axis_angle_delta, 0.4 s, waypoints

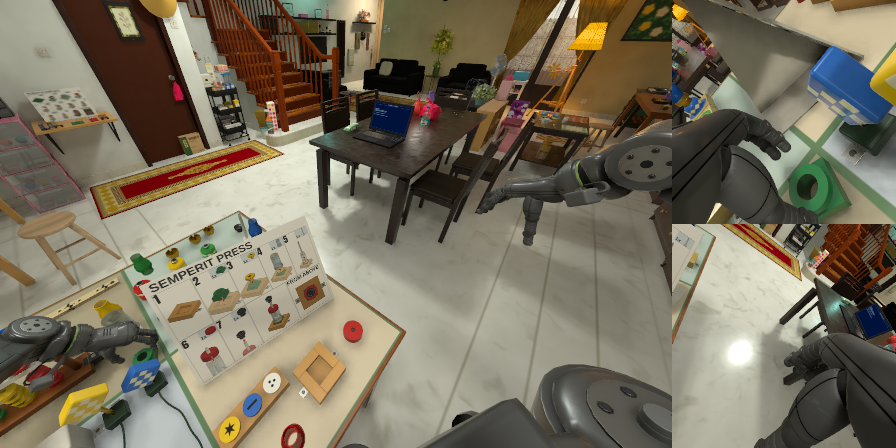R 331 -452 405, 0 0 -100, 100 0 0, 81, tips 13 -10 103, 18 89 104, 3 90 105, -11 90 102, -24 88 86. L 528 374 56, 0 0 -100, -26 97 0, 57, tips 12 -5 105, 20 -74 106, 5 -74 106, -8 -34 56, -18 -33 50. Base. Camera 132 -30 686, 72 -27 -65, -35 -94 0

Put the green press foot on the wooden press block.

right position: 0.0 0.0 0.0
left position: 0.0 0.1 -2.7; rotation: -0.39 -0.92 0.00 0.4; gripper: 5.7; thumb: 0.0 0.0 0.0; index: 0.0 0.0 0.0; middle: 0.0 0.0 0.0; ring: 0.0 0.0 0.0; little: 0.0 0.0 0.0
base: 0.0 0.0 0.0
